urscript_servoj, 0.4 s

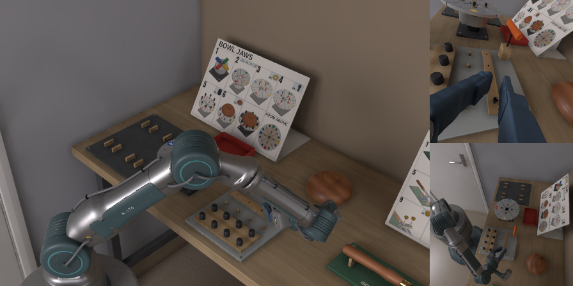R joints 83 46 85 56 85 44, 305 -523 53, 78 41 -47, 47 -88 1, 17. Torso joints 75. Base. Camera -977 -443 1202, 81 6 -59, 6 -100 -1
servoj([1.4415, 0.8107, 1.4891, 0.9780, 1.4852, 0.7666])
rq_move(208)
set_torso([0.075])
set_base([0.000, 0.000, 0.0000])

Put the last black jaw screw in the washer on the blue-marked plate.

servoj([1.4443, 0.8164, 1.4845, 0.9771, 1.4815, 0.7647])
